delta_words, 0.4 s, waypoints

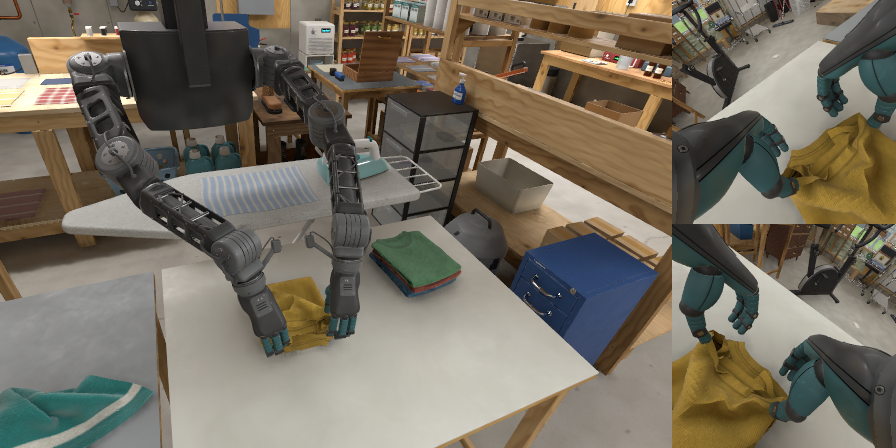R -100 682 551, -2 96 27, 55 24 -80, 42, tips 15 18 124, 21 76 125, 4 76 125, -13 76 122. L 23 681 593, -19 96 20, -18 -23 96, 42, tips 15 -18 124, 21 -76 125, 4 -76 126, -13 -76 122. Base. Camera 740, 3 57 82, 100 -5 0

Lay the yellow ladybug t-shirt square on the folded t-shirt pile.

R left 3 down 35 away 3 tipaway 0 open 1t500500500i500500500m500501500r500501500 L right 4 down 35 away 3 tipaway 0 open 6t500504500i500497500m500497500r500497500 B500500500
